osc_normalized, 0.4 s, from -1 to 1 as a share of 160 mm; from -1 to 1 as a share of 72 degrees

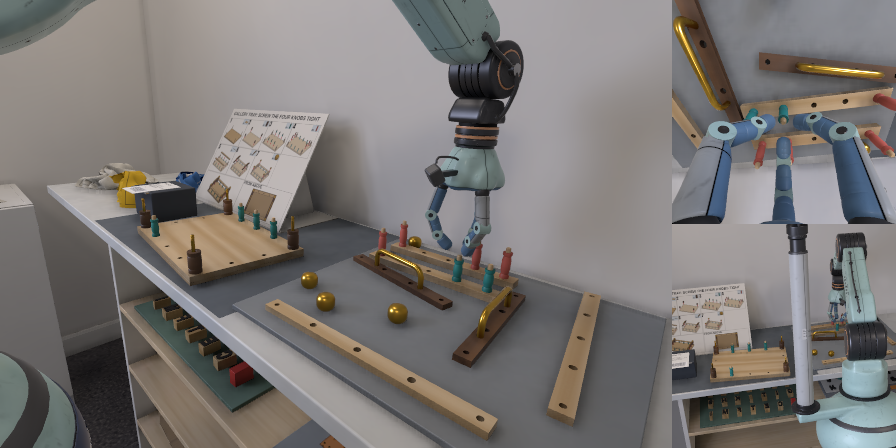R 578 -109 85, 0 0 -100, 58 81 0, 24, tips 0 -20 146, 18 10 146, -18 10 146. Base. Camera 33 -362 284, 69 66 -30, 70 -71 3

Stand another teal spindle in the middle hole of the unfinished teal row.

[0.003, -0.009, -0.011, 0.000, 0.000, 0.000, 0.65, 0.000, 0.000, 0.000, 0.000, 0.000, 0.000, 0.000, 0.000, 0.000, 0.000, 0.000, 0.000]
